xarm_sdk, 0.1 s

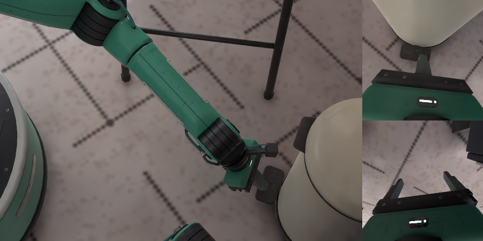R 655 -125 150, 0 0 -100, 0 -100 0, 110. L 789 111 78, 56 -12 -82, -21 -98 0, 0. Camera 656 -332 1281, -6 43 -90, 99 14 0
right.set_servo_cartesian([655.1, -125.3, 149.7, 179.9, 0.1, -0.1])
right.set_gripper_position(850)
left.set_servo_cartesian([789.4, 110.9, 78.5, -180.0, -34.6, -11.9])
left.set_gripper_position(0)

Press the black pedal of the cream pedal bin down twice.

right.set_servo_cartesian([655.1, -125.3, 149.7, 180.0, 0.1, -0.1])
left.set_servo_cartesian([804.5, 116.6, 65.3, -180.1, -34.6, -11.6])
left.set_gripper_position(2)
